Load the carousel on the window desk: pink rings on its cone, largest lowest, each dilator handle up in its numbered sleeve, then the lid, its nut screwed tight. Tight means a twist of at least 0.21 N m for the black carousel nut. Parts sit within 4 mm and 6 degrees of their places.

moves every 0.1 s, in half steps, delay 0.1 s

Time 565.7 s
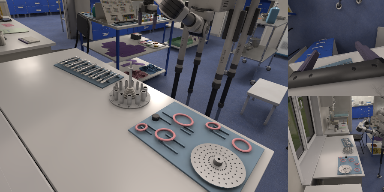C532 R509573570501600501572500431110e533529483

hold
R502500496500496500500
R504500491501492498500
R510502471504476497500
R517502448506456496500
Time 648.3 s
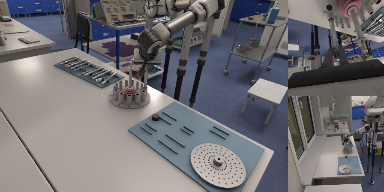C532 R510596458502572570400500503017e573522471

R499536502
R499524502
R500512500
hold
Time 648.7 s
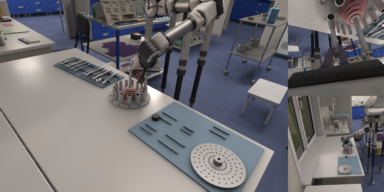C532 R510602458502571570400500503017e572525470

hold
R499500502
hold
R499500502500500500510
R499500502500500500507
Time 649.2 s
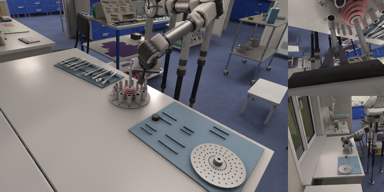C532 R510603458502571570400500503017e572525470

hold
hold
hold
hold
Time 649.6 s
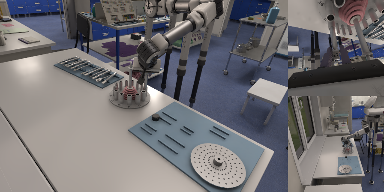C532 R509603458502571570400500503024e572525470

hold
hold
R501490489
R499476479
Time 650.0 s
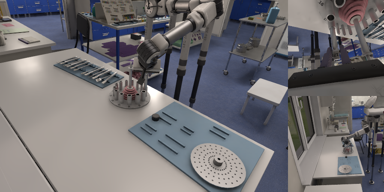C532 R510602457502571570400500503024e572525470

R497454474497506501500
R494438477495512502500
R483428494487530503500
R471426514480548504500
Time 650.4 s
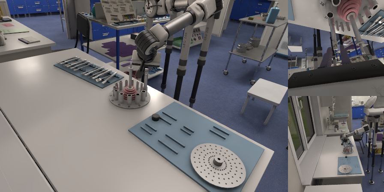C532 R508590453508575566401499513024e569518469

R454434533475560505500
R443448543473566509500
R437470547473568513500
R432492547476568517500
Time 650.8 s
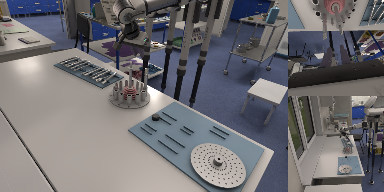C532 R497579461528587541418500557024e562507469

R428508547479568521500
R425516548481568524500
R424518549485568526500e471546468
R421518550486568529500e470558465
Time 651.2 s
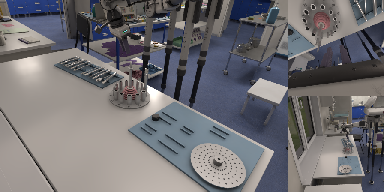C532 R481582472527595514456500590024e555509464

R421518550491568531500e468548471
R420516552494568530500e461534474
R419516556498568530500
R418516557503568530500e459528480
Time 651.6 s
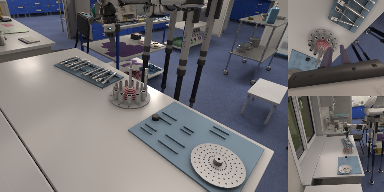C532 R465585483508600500505500600024e547518458

R419514560507568530500e460530482
R421514561510568529500
R420514563514568529500
R421514564518568527500
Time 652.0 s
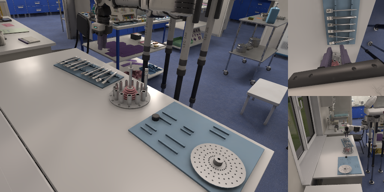C532 R448588497488599508552500585024e537527454

R423514565520568523500
R425514565523568521500
R426512568527568518500
R429512567528568516500
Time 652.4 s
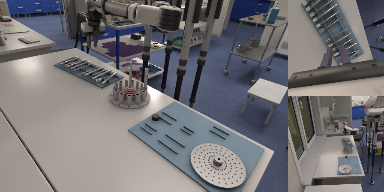C532 R432591511483593532587499550024e523541452

R430512568528568512500
R433510567530568508500
R436508566531568504500
R437510565530568502500
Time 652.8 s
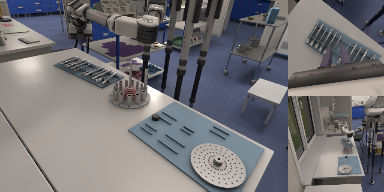C532 R418593525500583556600499502024e500554455

R440518562530570497500
R447528556530568495500
R461554543526560493500
R471582530520548492500
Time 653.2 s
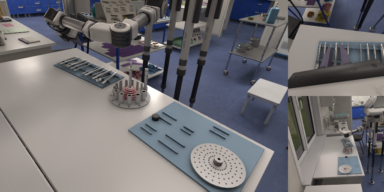C532 R407600536533569565589500455024e473562468

R485602517513530493500
R495606506506514496500
R498578499500504500500
R498540499
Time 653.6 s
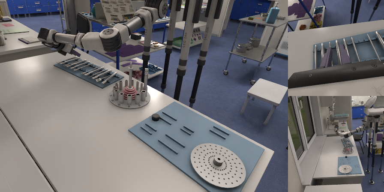C532 R405619539545563563582500442024e466571477

R500512500
R500504500
hold
hold
R501502498
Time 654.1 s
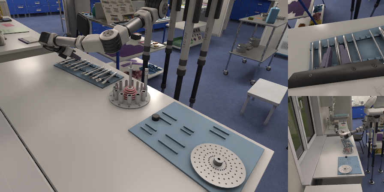C532 R405621539544564563582500442024e466572477

R503506499499500502500
R503516499
R500526500
R500532500
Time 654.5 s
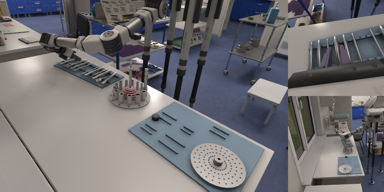C532 R405624538543565563582501443024e466573478

R500530500
R501520498
R500510500
R500504500
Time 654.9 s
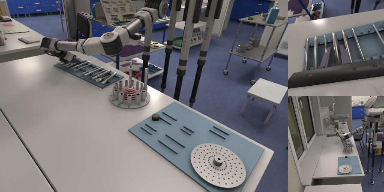C532 R406629538544565562582500442024e466575479

R500502500
hold
hold
R500500500500500500476
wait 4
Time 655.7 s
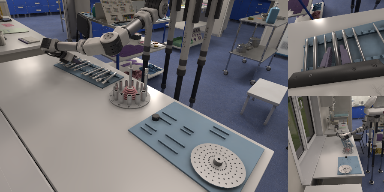C532 R406629538544565562582500442018e466575479

hold
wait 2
R500488500
R501476498
R502460492497496501500
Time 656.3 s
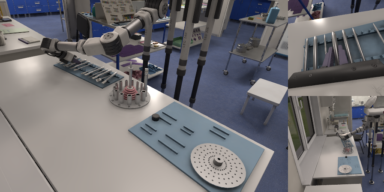C532 R406628538544565562582500442015e466574478

R508450479495488502500
R520448447487472507500
R532456413479456510500
R539460385475446510500
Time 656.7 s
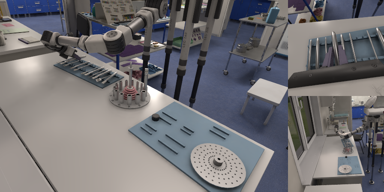C532 R408618531532571563589500455015e480569467

R543462374471442508500
R542466367469438505500
R541470364466436501500
R540472366466436496500
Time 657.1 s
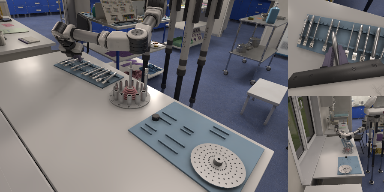C532 R416611504502585553600500497015e507560455

R539474368465436494500
R536476373467434490500
R536476379467434486500
R540476393470434480500
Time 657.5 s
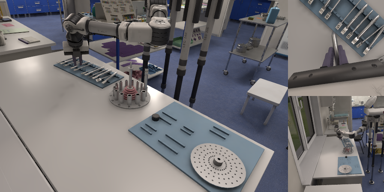C532 R424606477487595528590500544015e523547452

R549476406473434478500
R565478427474434476500e528444503
R579478445478434473500
R595480462482434469500
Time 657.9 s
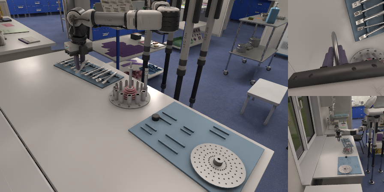C532 R436601458496600503559500580015e529534452

R605480474486434466500
R614482485490434466500
R617482489495434466500
R619484490498434463500
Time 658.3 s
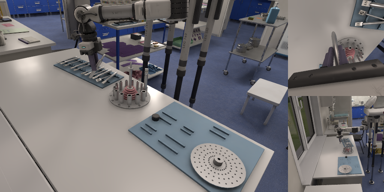C532 R458597453519598497515500599015e537524455

R618486487503434463500
R616486482509434464500e538472514
R615488479512434466500e532464516
R612490477516434468500e532474516
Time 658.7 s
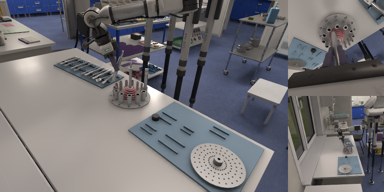C532 R483595449541590515467499594015e545518458

R606492481517438470500
R587494492515452479500
R567500504512470486500
R543518512505484494500
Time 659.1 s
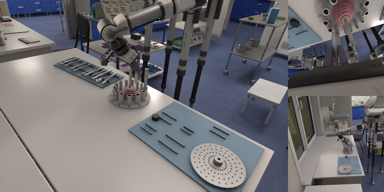C532 R503593446546578542433500574015e553517461

R527532513
R511532510
R503522504e493498496
R500512500e486486497
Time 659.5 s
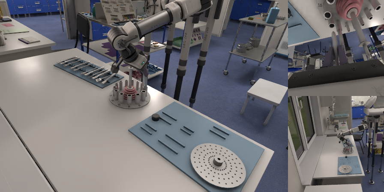C532 R508599448545577545429500571015e555519461

R500506500e487486498
Re494494499
hold
hold
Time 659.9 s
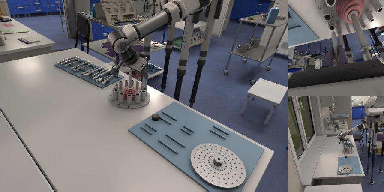C532 R508601448545577545429500571015e553517461

R501500498502500501500
R502502496
R502510496
R501518498
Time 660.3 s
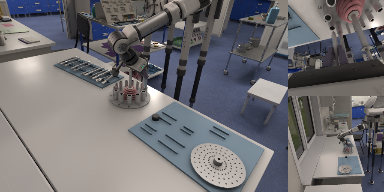C532 R508602448545577546429499571015e554518461

R500528500
R500534500
R498538499
R498542499
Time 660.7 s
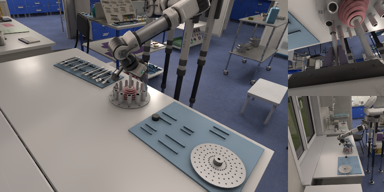C532 R508609448545577546429499571015e553522460

R500544500
R498540499
R498528499
R497514501
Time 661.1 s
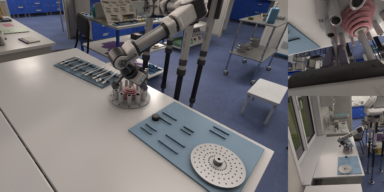C532 R508617448545576546430499571015e551527458

hold
R498502499
R498500499
hold
R498500499499500502510
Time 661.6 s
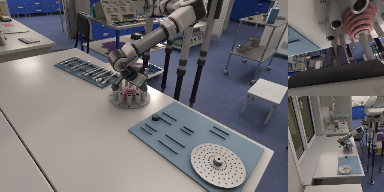C532 R508617448546576546430500571015e551528458

R498500499501500503507
hold
hold
hold
hold
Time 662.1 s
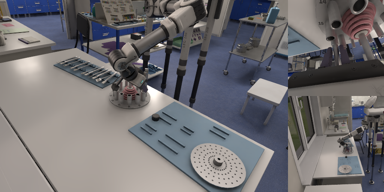C532 R508618448545577546430499571022e551528458

hold
hold
R494490495
R487478489
R480470481497504501500
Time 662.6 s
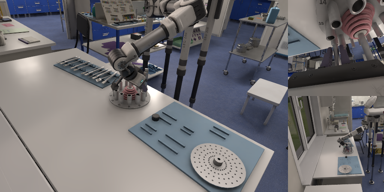C532 R507615446545577546430499571022e550527458

R475468479496512504500
R470480483490528511500
R463496488487544518500
R446508491484556523500
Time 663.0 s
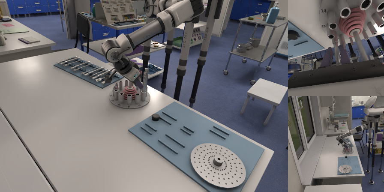C532 R501611443546583532444499583022e548523458

R428510493486562529500
R409510495488564532500
R399510497492564534500
R394510501496564536500
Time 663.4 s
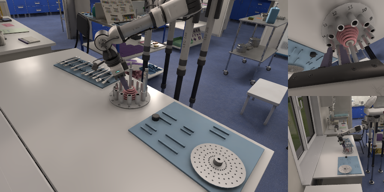C532 R483614442534594506488498599022e544522457

R394510503500564536500
R397510509505564536500
R403510516507566535500
R412510528513566533500
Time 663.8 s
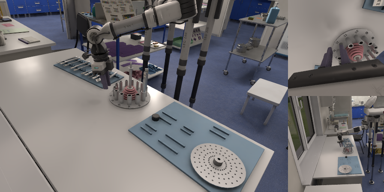C532 R461615444510600498535499594022e541528455

R423508538516564530500
R437508551521564530500
R451508563524564528500
R466506577526564524500
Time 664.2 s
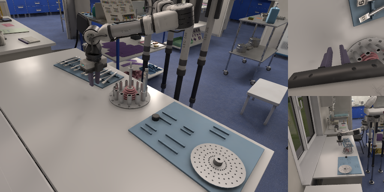C532 R447617455490599512574499567022e541537454

R479506588528566521500
R492506597532566516500
R502504604534566512500
R509504607536564509500
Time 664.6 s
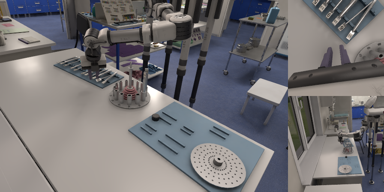C532 R445618475490592539597499525022e540548454

R511504608536566504500
R514502603536566500500
R516502597536566495500
R518500580533564492500
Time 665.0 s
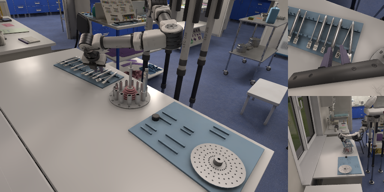C532 R448618496514579560597500478022e529557454

R516498562530560488500
R512504539523548489500
R508510524518534491500
R504516511509518496500
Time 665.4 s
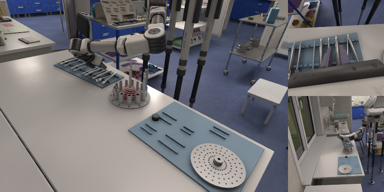C532 R451619506541565563583500445022e514562455

R501518503504506497500
R500512500
hold
hold
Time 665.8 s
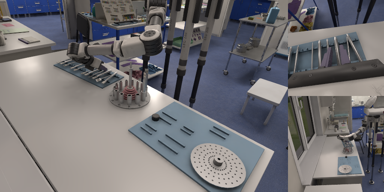C532 R451622507544564563582500443022e512563455

hold
R500502500497500501503
R502508501
R502516501497500501500
R500524500
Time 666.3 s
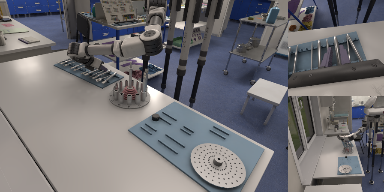C532 R451623507544565562582500443025e513564455

R500528500
R500528500
R500520500
R498510499
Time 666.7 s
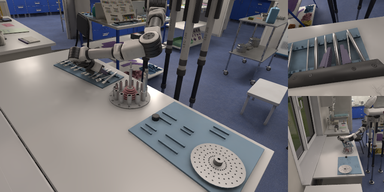C532 R451629507544565562582500443025e512566456

R500504500
R500502500
hold
hold
R500500500500500500475
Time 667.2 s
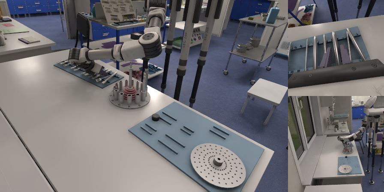C532 R451629507544565562582500443025e512567456

hold
hold
hold
hold
hold
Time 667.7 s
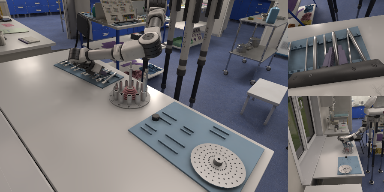C532 R451629507544565562582500443014e512567456

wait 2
R500488500
R500476500
R503462495497496501500
R503456486494490504500
R506462465485472508500
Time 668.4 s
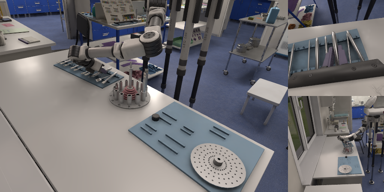C532 R452624506542566562583499444014e515563455

R511472443476456513500
R511474416469446513500
R510472400463440511500
R505470391461438507500
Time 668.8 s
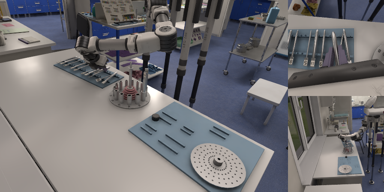C532 R453617492516580557597499474014e535553454

R503470390459438502500
R505470395459438497500
R508472403461436494500
R516472414461436489500
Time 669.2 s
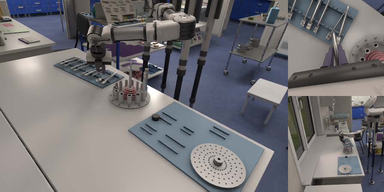C532 R454611469494594533598499520014e547540456

R527474424461438485500e518434509
R542474438463438479500e511432510
R556476450467436477500e504434511
R571476461471436472500
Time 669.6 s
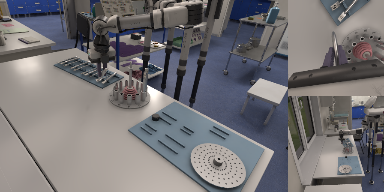C532 R461606454498600504579500562014e550526458

R581478471473438469500
R589478477477438466500
R597480481480436463500
R599482480487436460500
